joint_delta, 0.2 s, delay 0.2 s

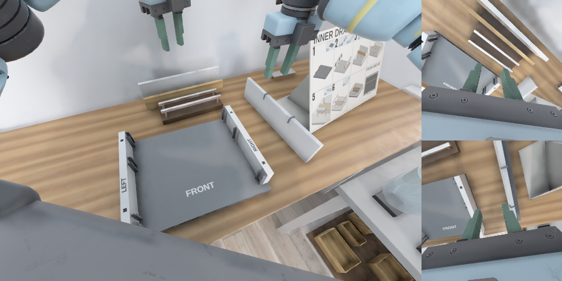R joints 131 6 -81 50 92 -105 13, 625 -62 216, -1 0 -100, 54 -84 -1, 40. L joints 141 21 -98 50 -75 102 -92, 649 223 248, 0 0 -100, 86 -51 0, 39. Torso joints 367. Base. Head 13 53. Camera 201 17 440, 59 13 -79, 22 -98 0

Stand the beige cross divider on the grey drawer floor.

R499493498481492505487500 L475521485514490465665487
